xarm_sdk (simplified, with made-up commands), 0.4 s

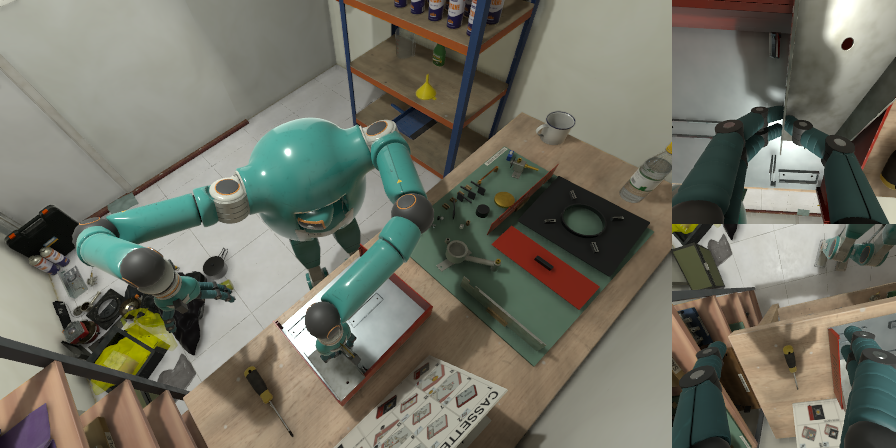R 355 -367 217, 0 -1 -100, -18 98 -1, 126, tips 0 -75 146, 12 74 147, -12 74 147. L 522 -95 60, 2 2 -100, 37 -93 -1, 0, tips 0 6 144, 12 -6 145, -12 -7 146. Base. Camera 762 -66 972, -55 9 -83, 35 93 -13
right.set_servo_cartesian([355.0, -367.4, 216.9, -179.3, -0.1, -169.5])
right.set_gripper_position(850)
right.move_thumb(0.0, -74.9, 145.6)
right.move_index(11.5, 73.6, 146.7)
right.move_middle(-11.5, 73.6, 146.7)
left.set_servo_cartesian([521.9, -94.5, 60.5, -179.2, -1.4, 21.5])
left.set_gripper_position(0)
left.move_thumb(0.0, 5.7, 143.7)
left.move_index(11.5, -5.8, 145.1)
left.move_middle(-11.5, -6.6, 146.3)
base.move(0.0, 0.0, 0.0)

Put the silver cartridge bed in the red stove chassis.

right.set_servo_cartesian([356.2, -367.7, 216.3, -179.3, -0.2, -169.5])
left.set_servo_cartesian([521.6, -94.9, 57.9, -179.1, -1.0, 21.5])
left.set_gripper_position(1)
left.move_thumb(0.0, -28.2, 117.7)
left.move_index(11.5, 22.9, 127.9)
left.move_middle(-11.5, 23.0, 127.9)
base.move(-0.1, 0.2, 0.0)
